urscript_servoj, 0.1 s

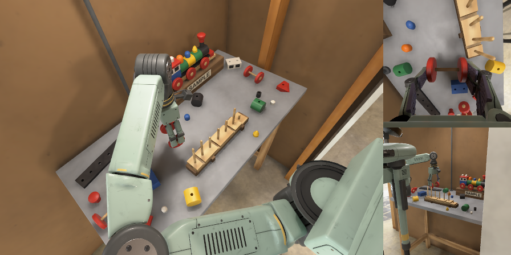R joints -64 107 71 113 67 100 54, 642 32 138, 1 1 -100, -95 30 -1, 77. Torso joints 613. Base. Camera 303 227 667, 46 -38 -81, -72 -69 -9
servoj([-1.1239, 1.8649, 1.2405, 1.9676, 1.1770, 1.7460, 0.9496])
rq_move(91)
set_torso([0.613])
set_base([0.000, 0.000, 0.0000])

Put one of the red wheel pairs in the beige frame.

servoj([-1.1727, 1.9362, 1.1369, 1.9975, 1.0496, 1.7854, 0.7976])
rq_move(113)
set_base([0.000, 0.000, 0.0001])
